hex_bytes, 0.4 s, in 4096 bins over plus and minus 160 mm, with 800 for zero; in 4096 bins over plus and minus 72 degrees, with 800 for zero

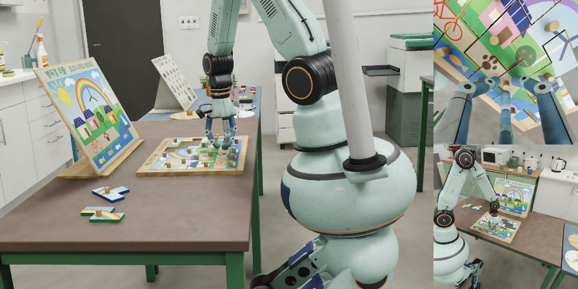R 1 369 1401, 2 100 1, -27 -1 96, 23, tips 0 -20 147, 17 10 147, -17 10 147. Base. Camera 402, -1 26 97, 100 6 0

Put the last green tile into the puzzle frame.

8AE7566D9800801837D59800800800800800800800800800800800800
